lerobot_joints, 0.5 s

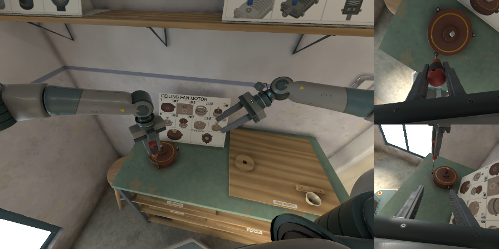R joints 86 80 -95 113 -48 51 -66, 511 -298 1150, 13 77 -62, 99 -17 0, 60. L joints 96 16 -107 105 -89 74 -77, 540 8 1048, 0 1 -100, 26 -97 -1, 33. Torso joints 859. Base. Camera 134 -27 1587, 68 -21 -70, -29 -96 0
{"right_j1.pos": 85.5, "right_j2.pos": 79.6, "right_j3.pos": -94.8, "right_j4.pos": 113.4, "right_j5.pos": -48.1, "right_j6.pos": 51.2, "right_j7.pos": -66.2, "right_grip.pos": 47, "left_j1.pos": 95.5, "left_j2.pos": 16.3, "left_j3.pos": -107.4, "left_j4.pos": 104.9, "left_j5.pos": -89.0, "left_j6.pos": 73.5, "left_j7.pos": -77.3, "left_grip.pos": 26, "t1.pos": 858.8, "forward.pos": 0.0, "left.pos": 0.0, "turn_left.pos": 0.0}

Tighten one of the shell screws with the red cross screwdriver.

{"right_j1.pos": 85.5, "right_j2.pos": 79.6, "right_j3.pos": -94.8, "right_j4.pos": 113.4, "right_j5.pos": -48.1, "right_j6.pos": 51.2, "right_j7.pos": -66.2, "right_grip.pos": 47, "left_j1.pos": 95.9, "left_j2.pos": 16.6, "left_j3.pos": -107.9, "left_j4.pos": 105.1, "left_j5.pos": -88.8, "left_j6.pos": 72.8, "left_j7.pos": -6.4, "left_grip.pos": 18, "t1.pos": 858.9, "forward.pos": 0.1, "left.pos": 0.0, "turn_left.pos": 0.0}
